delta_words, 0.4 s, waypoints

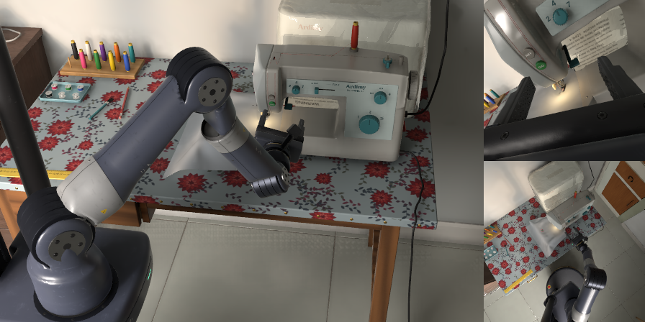R 56 904 1261, 17 0 99, 95 25 -17, 80. Camera 1077, -3 63 77, 100 5 0

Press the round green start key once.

R left 8 up 6 near 49 tipaway 0
